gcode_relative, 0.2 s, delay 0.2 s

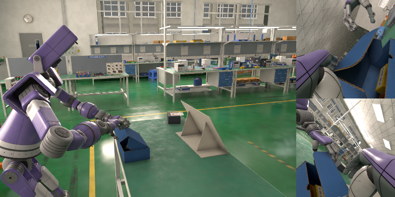R 444 -76 185, 48 34 -81, 41 72 55, 52, tips 16 14 124, 21 82 125, 4 81 125, -13 82 122. L 515 116 129, 68 -37 -63, -21 72 -66, 76, tips 16 -2 124, 22 -97 125, 4 -91 125, -13 -92 122. Base. Camera 273 -1271 691, 28 93 -24, 96 -29 -2

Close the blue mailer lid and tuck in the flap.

T1 G91 G1 X-20.6 Y23.4 Z-15.7 A-3.8 B5.1 C0.7 S54.3
T2 G91 G1 X0.0 Y0.0 Z0.0 A0.0 B0.0 C0.0 S73.7
